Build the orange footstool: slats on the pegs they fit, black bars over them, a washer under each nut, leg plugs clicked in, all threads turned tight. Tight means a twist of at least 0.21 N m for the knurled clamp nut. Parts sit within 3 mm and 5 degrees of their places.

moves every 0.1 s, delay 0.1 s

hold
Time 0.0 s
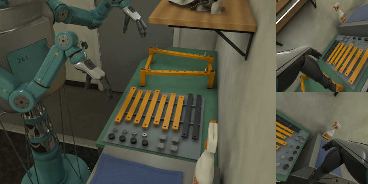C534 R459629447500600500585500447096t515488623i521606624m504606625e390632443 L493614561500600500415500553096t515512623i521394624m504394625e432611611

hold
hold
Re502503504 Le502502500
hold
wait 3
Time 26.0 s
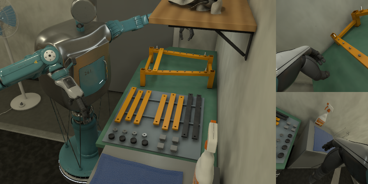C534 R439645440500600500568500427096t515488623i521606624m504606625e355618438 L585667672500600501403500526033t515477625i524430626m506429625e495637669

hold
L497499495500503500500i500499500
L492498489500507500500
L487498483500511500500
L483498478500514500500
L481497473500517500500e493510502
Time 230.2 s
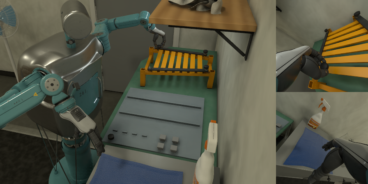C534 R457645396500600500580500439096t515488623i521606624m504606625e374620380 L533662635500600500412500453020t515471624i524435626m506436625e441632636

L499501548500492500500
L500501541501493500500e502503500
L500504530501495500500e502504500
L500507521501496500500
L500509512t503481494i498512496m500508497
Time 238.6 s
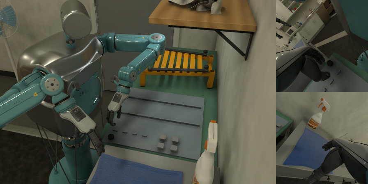C534 R457645396500600500580500439096t515488623i521606624m504606625e374619380 L470687470500600501547499588038t515480624i524427625m506427625e523627549

hold
L500500500
L497503496
L490510485500503500500
L486517479500505500500
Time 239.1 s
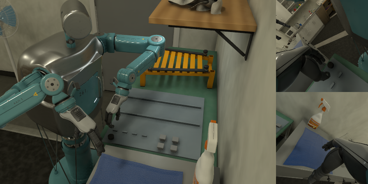C534 R457644396500600500580500439096t515488623i521606624m504606625e374619380 L468688467500600500549500587038t515480624i524427625m506427625e522628546

L489522483500504500500
L495521492
L498516498
L499510500
L500506500
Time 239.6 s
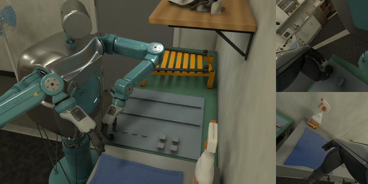C534 R457645396500600500580500439096t515488623i521606624m504606625e374619380 L465698462500600500552500585038t515480624i524427625m506427625e520635540

L500503500
L500502500
hold
hold
L500505500
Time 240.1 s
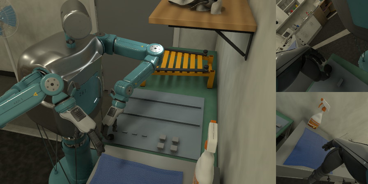C534 R457645396500600500580500439096t515488623i521606624m504606625e374619380 L465699462500600500552500585038t515480624i524427625m506427625e520635540

L500511500
L500512500
L501509500
L501506500
L500503500
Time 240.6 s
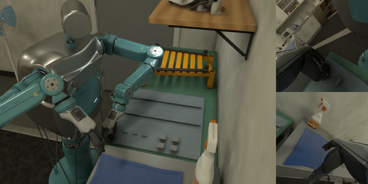C534 R457645396500600500580500439096t515488623i521606624m504606625e374619380 L465704462500600500552500585038t515480624i524427625m506427625e519639540

hold
hold
L500500500t500497500i500502500m500502500
Lt500495500i500504500m500504500
L500501500i500504500
Lt500496500i500504500m500504500
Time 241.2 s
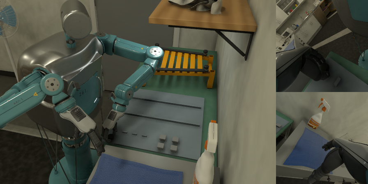C534 R457645396500600500580500439096t515488623i521606624m504606625e374619380 L465704462500600500552500585031t515476624i524430625m506430625e519639540

Lt500496500i500504500m500504500
Li500504500m500504500
Lt500496500i500504500m500504500
Lt500501500i500499500m500504500
Lt500495499i500502500m500501500
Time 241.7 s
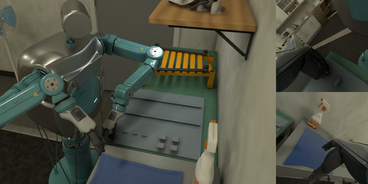C534 R457645396500600500580500439096t515488623i521606624m504606625e374619380 L465704462500600500552500585025t515474625i524434625m506435625e519639540

Lt501486496i499506498m500504498
Lt502478493i499510497m499507496
Lt501484496i499508498m499506497
Li499508498m500507498
hold
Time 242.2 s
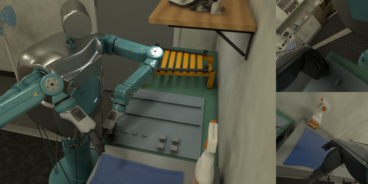C534 R457645396500600500580500439096t515488623i521606624m504606625e374619380 L465704462500600500552500585021t515471624i524434625m506435624e519639540

Li498509498
Lt502485496
hold
L500498500
L500490500e501490499
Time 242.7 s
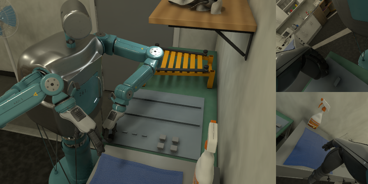C534 R457645396500600500580500439096t515488623i521606624m504606625e374619380 L465704462500600500552500585021t515471624i524434626m507435625e519639540

L501481501
L504472506500499500500
L509468513500497500500
L516473524500495500500
L522481533500493500500t502483495i499510497m499508497
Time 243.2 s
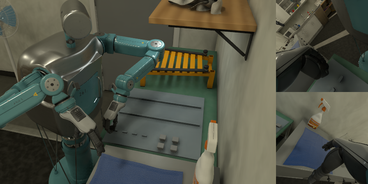C534 R457645396500600500580500439096t515488623i521606624m504606625e374619380 L469690468501600499549500587021t515471624i524434626m507435625e522630548

L527485540501491501500t503480494i499511497m499509496e505486553
L529486543501490501500t503478493i499512496m499510496e501486559
L530487545500490500500i498512496e494489562
L530487545500489500500
L530486545501489500500
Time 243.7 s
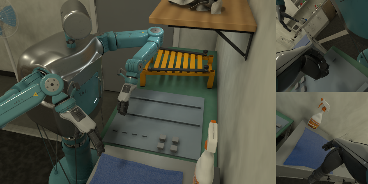C534 R457644396500600500580500439096t515488623i521606624m504606625e374619380 L484682491500600499532501595021t515471624i524435625m506436625e521624580

L530486545501490500500
L531486545501490500500
L530486546501490500500
L528486547501490500500
L525486548501489500500
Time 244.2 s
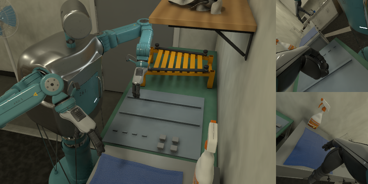C534 R457645396500600500580500439096t515488623i521606624m504606625e374619380 L500675516500600499513501599021t515471624i524435625m506436625e503623611

L522486550501489500500
L518485551501489500500
L514485552501489500500
L512485553501489500500e449513527
L511485554501489500500e451515521
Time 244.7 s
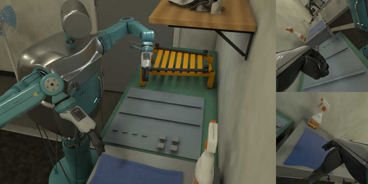C534 R457645396500600500580500439096t515488623i521606624m504606625e374620380 L509667543500600499492501600021t515471624i524435625m506436625e476628630

L511486554501489500500e455515515
L511489554501489500500e460513510
L511493553501489501500e465513506
L510498549501490501500e471511503
L510502542501491500500
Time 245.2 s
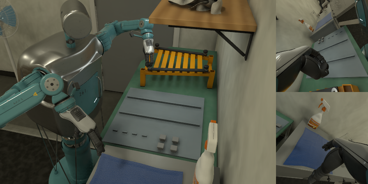C534 R457645396500600500580500439096t515488623i521606624m504606625e374619380 L514662571500600499473501596021t515471624i524435625m506436625e455636635

L508506533501493500500
L506509523501495500500t502481494i499510497m500508497
L504510513501497500500t501485496i499508498m500506498
L502508505
L500506501
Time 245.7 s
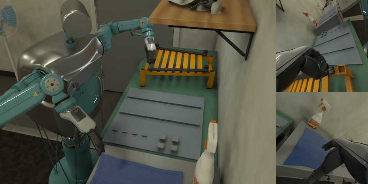C534 R457645396500600500580500439096t515488623i521606624m504606625e374619380 L516666582500600500465500594021t515471624i524434625m506436625e449637636

L500504500
L500502500
hold
hold
L500504500
L501508499
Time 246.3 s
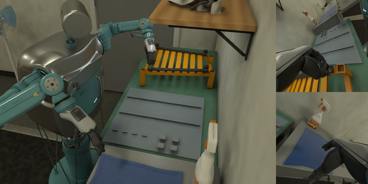C534 R457645396500600500580500439096t515488623i521606624m504606625e374619380 L516667582500600500465500594021t515471624i524434625m506436625e449637636

L501509499
L500508500
L500506500
L500505500
L500505500
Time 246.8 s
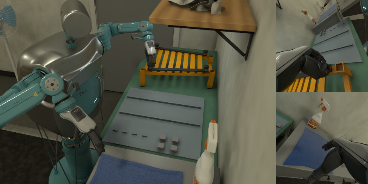C534 R457645396500600500580500439096t515488623i521606624m504606625e374619380 L516671582500600500465500594021t515471624i524434625m506436625e448637636

L500505500e499503500
Le499503500
L500502500t503482494i499509497m500507497
Lt503479493i498510497m500508497
Lt503477492i498511496
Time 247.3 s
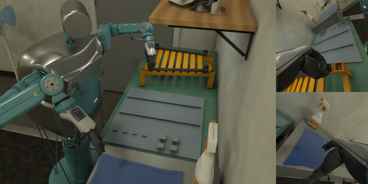C534 R457645396500600500580500439096t515488623i521606624m504606625e374619380 L516672582500600500465500594021t515471624i524435625m506437624e448638635

L500502500500504500500i498511497m500508497
L500502500500523500500
L500502500500544500500e539494497
L500502499500554501500
L500501499501557500500
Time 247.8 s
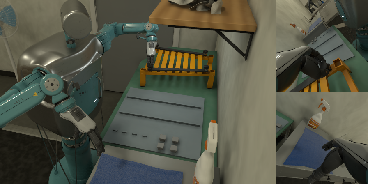C534 R457645396500600500580500439096t515488623i521606624m504606625e374620380 L517673582500600499517501599020t515471624i523435625m506436624e461635635

L499501500501557500500
L499502500501553500500t502483495i499509498m500506498
L500501500500534501500t501494498i500503499m500502499
L500501500500513501500t500501500i500499500m500499500
Li500499500m500499500
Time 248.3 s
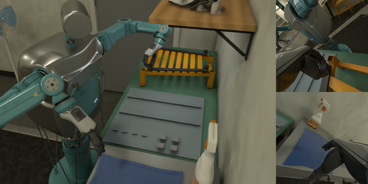C534 R457645396500600500580500439096t515488623i521606624m504606625e374619380 L517672582500600499577501563023t516472624i524434625m506436624e478629630

Lt500501500i500498500m500498500
Lt500502500i500498500m500497500
Lt500505500i500495500m500495500
Li500496500m500494500
Li500498500m500496501
Lt500501500
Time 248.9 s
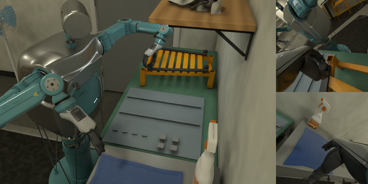C534 R457645396500600500580500439096t515488623i521606624m504606625e374619380 L516673582500600500578501563034t515478624i524429625m506428625e478629630

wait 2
L500498500t500502500i500498500m500498500
L500493500
L500487499
L500480495500498500500
L502477489501495500500
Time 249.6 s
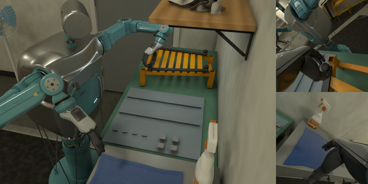C534 R457645396500600500580500439096t515488623i521606624m504606625e374619380 L516670582500600499578501563038t515479624i524427625m506426625e479629630

L503483479501491500500
L504492470500487500500
L505497464499484500500
L506498461499482500500
L506501460499481500500
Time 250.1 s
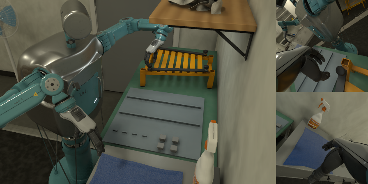C534 R457645396500600500580500439096t515488623i521606624m504606625e374619380 L519662567500600500562500579038t515480624i524427625m506426625e484626627

L506504459499481500500
L506507459500481500500
L506509459500481500500
L506510459499481500500
L507509460499481499500e516493489
